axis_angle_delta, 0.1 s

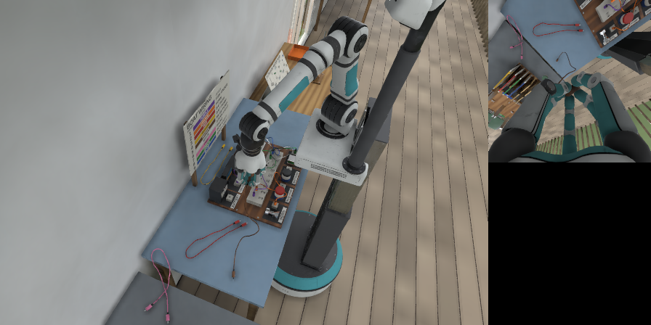R 286 438 1344, 1 1 -100, -100 3 -1, 12, tips 0 -9 145, 19 -8 147, 9 13 145, -10 14 146, -14 -6 147. Base. Camera 84 1070 2196, 22 -62 -76, -93 -38 4

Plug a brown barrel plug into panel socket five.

position: 0.0 0.0 0.0; gripper: 0.0; thumb: -0.4 1.2 -0.7; index: -2.5 1.4 -1.8; middle: 0.0 -1.8 -0.9; ring: 0.9 -2.1 -1.4; little: 2.0 0.7 -1.3
